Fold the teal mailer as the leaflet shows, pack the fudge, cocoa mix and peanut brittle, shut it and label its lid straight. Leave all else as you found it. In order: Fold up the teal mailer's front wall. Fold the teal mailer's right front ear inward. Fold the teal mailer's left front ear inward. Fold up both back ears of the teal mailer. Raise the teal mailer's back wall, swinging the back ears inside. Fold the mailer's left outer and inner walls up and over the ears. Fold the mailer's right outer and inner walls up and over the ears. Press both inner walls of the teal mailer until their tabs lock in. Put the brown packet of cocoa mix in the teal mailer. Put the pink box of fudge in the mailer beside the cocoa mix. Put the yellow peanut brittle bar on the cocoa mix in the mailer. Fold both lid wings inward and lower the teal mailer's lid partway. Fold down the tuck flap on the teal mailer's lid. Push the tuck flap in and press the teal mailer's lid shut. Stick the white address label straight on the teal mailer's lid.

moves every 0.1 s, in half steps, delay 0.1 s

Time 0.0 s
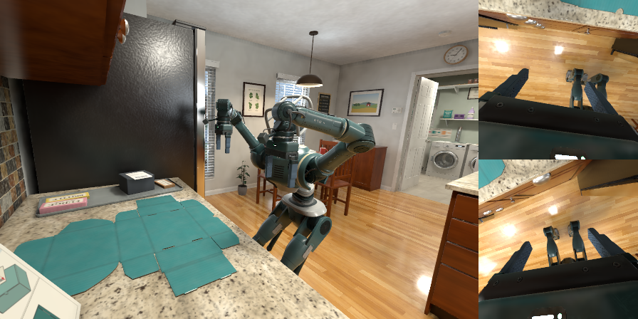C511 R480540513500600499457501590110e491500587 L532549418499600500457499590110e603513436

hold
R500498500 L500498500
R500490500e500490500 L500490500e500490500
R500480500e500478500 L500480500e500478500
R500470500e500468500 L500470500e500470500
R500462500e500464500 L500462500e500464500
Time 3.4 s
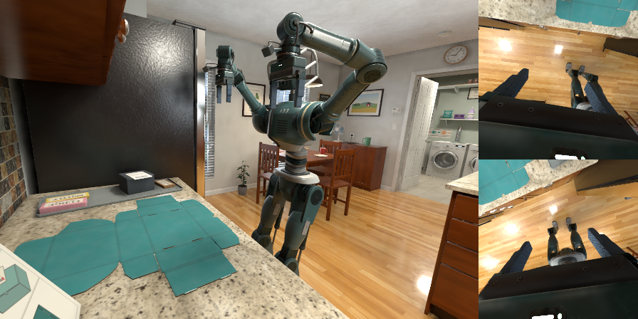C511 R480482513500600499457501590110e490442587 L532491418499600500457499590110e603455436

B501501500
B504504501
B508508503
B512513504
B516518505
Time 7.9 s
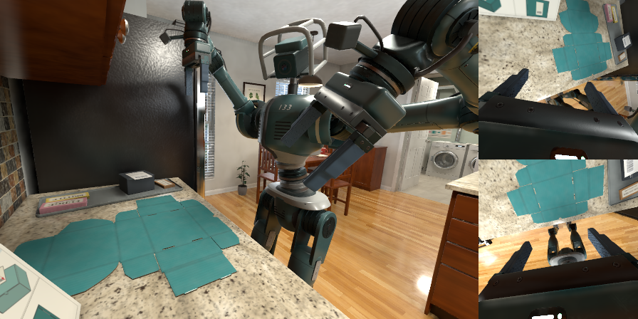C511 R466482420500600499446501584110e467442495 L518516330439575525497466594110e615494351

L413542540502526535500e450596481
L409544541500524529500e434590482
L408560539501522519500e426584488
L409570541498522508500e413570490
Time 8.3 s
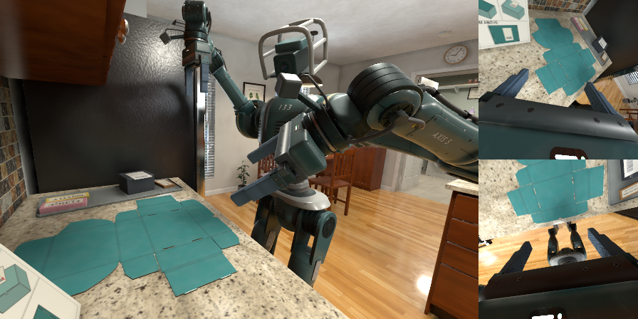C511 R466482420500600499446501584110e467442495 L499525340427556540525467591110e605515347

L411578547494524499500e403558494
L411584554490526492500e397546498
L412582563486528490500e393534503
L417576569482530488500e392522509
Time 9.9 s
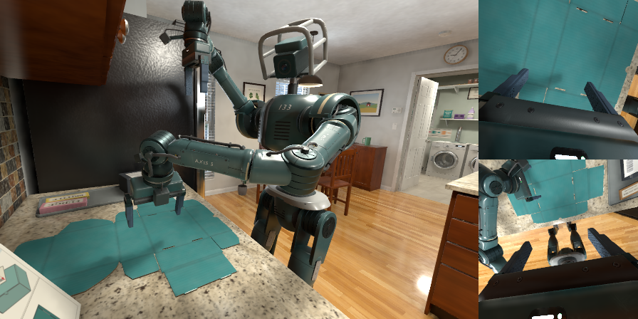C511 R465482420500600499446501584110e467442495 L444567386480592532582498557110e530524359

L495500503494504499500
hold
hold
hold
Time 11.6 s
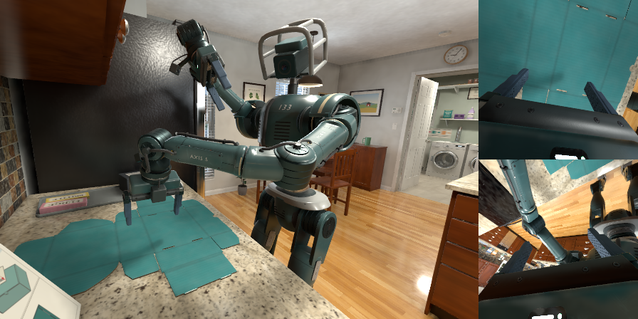C511 R491486401553579469487543589110e457453493 L443567387482594529584500554110e528523361

R551450450504542417500
R535442452509544411500
R513438452516546407500
R492438452524546401500
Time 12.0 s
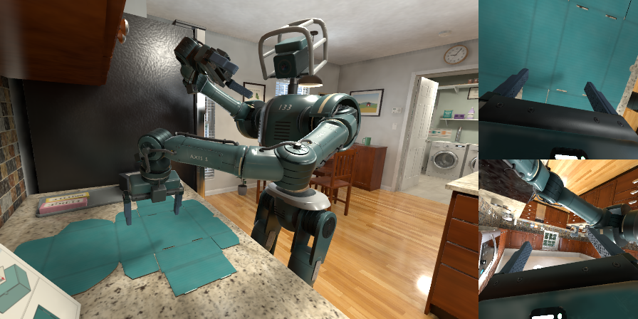C511 R502476390576539448541532585110e449464493 L443567387482594529584500554110e528523361

R469446455531546396500
R446460457537544392500
R427480461545542389500
R415506464549538388500
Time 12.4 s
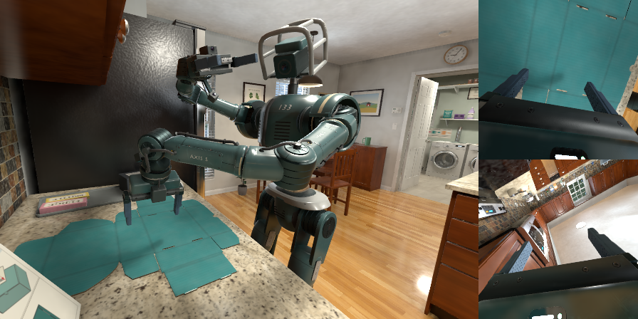C511 R493464379563491423567456560110e442480495 L443567387482594529584500554110e528523361

R410534472552536389500
R412566481556536391500
R418592491558534397500
R435614501558532404500
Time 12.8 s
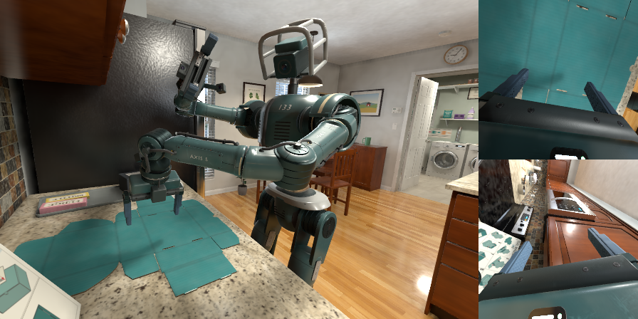C511 R474475373527489404513402515110e438494498 L443567387482594529584500554110e528523361

R455632512560532415500e495562513
R471642525561530426500e498556511
R487644538563530437500e500546510
R503642551565528446500e502538506
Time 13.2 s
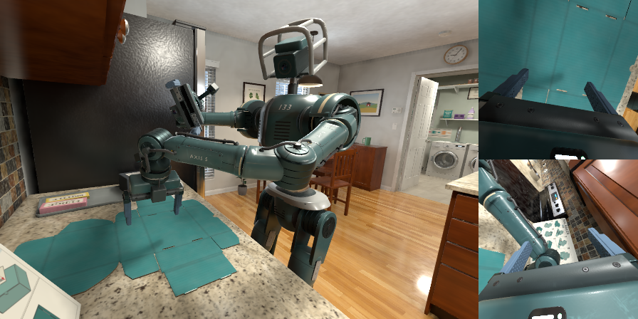C511 R465500376508519402456413479110e438504501 L443567387482594529584500554110e528523361

R515640565563524454500e503534508
R524636573563522464500e501526509
R529626582563518476500e503524501
R531614588562514484500e503522498
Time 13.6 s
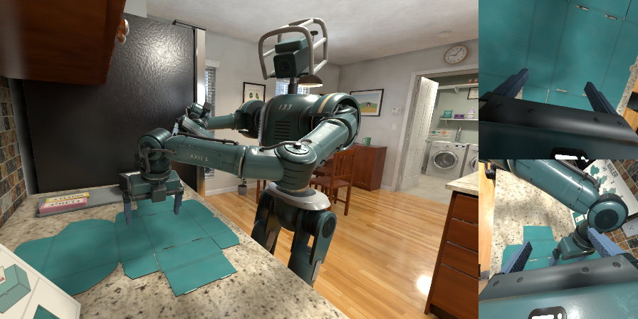C511 R469535392505565424422456456110e438513503 L443567387482594529584500554110e528523361

R531600588558510492500e504518495
R528588590554506497500e504512495
R524574588550504499500e502510496
R519560584546502503500e503510493
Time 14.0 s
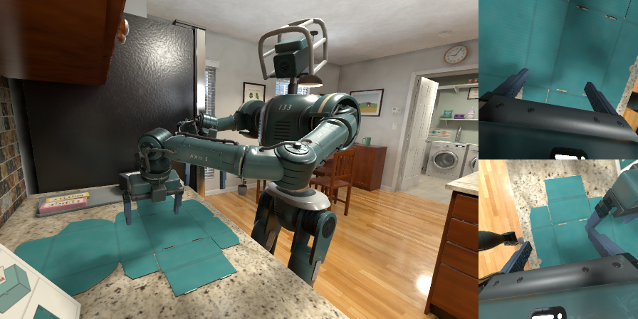C511 R475554410506588454416479449110e439516503 L443567387482594529584500554110e528522361

R514546577541500506500e503510493
R512536570535500505500e504508492
R509526559529500504500e504506492
R507520549525500505500e501502494
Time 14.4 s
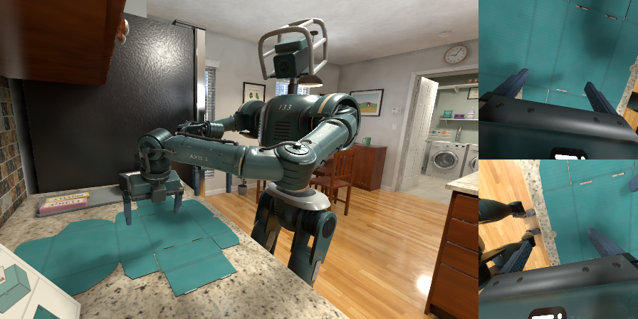C511 R479565428503598483416493446110e439519502 L443567387482594529584500554110e528523361

R506514540519500504500e502504496
R502508528514500503500
R501506519509500503500
hold
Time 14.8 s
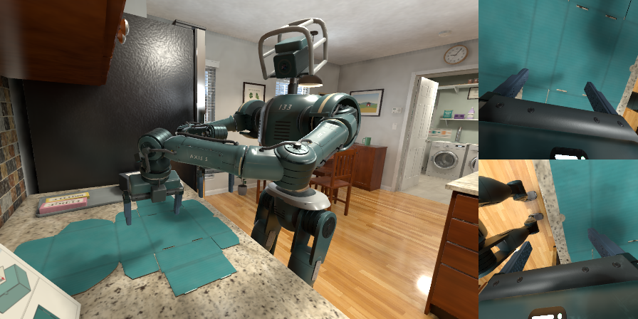C511 R480569437500600499416500446110e440520501 L443567387482594529584500554110e528522361

hold
R499502498500500500460 L499504503500500500470
R496510498500500500460 L491524518
R494520499500500500460 L482544534
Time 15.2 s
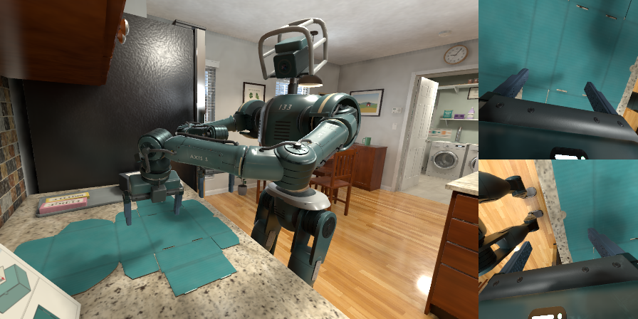C511 R480569438500600500416500446109e440520501 L443567387482594529584500554108e528523361

R492526498500500500460 L479552541
R492526498500500500460 L480550538
R492524498500500500460 L484542530
R493524497500500500460 L489536522
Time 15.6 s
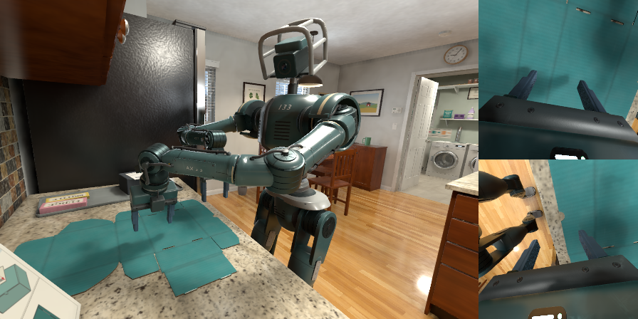C511 R478575437500600500416500446068e440523502 L439579396482594529584500554080e523528368

R493524497500500500460 L493530515
R492524496500500500460 L497524507
R491524497500500500460 L499520503
R493526497500500500464 L498518501
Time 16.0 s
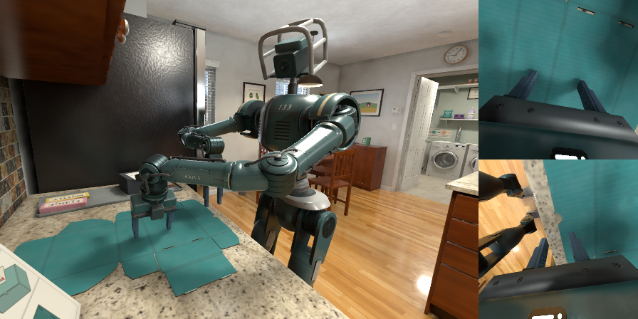C511 R477580437500600500416500446032e441525503 L437585399482594529584500554079e522530370

R496526498
R497524499 L500518500
R497520499
R499514498
